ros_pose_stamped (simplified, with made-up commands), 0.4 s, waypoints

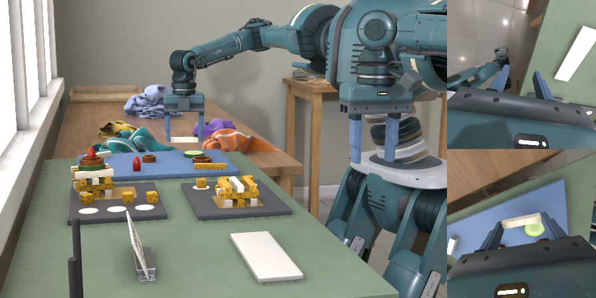R 321 -461 61, 1 1 -100, -92 39 0, 77. L 308 316 157, 0 0 -100, 97 -25 0, 50. Base. Camera 999 1126 382, -44 -87 -20, -89 45 0
right_pose: {position: {x: 0.3212, y: -0.4610, z: 0.0605}, orientation: {x: -0.552, y: 0.834, z: 0.002, w: 0.005}}
right_gripper: {position: 0.0772}
left_pose: {position: {x: 0.3083, y: 0.3159, z: 0.1574}, orientation: {x: -0.792, y: -0.610, z: 0.001, w: 0.001}}
left_gripper: {position: 0.0499}
base: {forward: 0.0000, left: 0.0000, turn_left: 0.000}

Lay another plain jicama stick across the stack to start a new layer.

right_pose: {position: {x: 0.3520, y: -0.3025, z: 0.0808}, orientation: {x: -0.571, y: 0.821, z: 0.006, w: 0.000}}
right_gripper: {position: 0.0753}
left_pose: {position: {x: 0.3088, y: 0.3160, z: 0.1573}, orientation: {x: -0.792, y: -0.610, z: 0.001, w: 0.001}}
base: {forward: -0.0001, left: 0.0002, turn_left: 0.000}
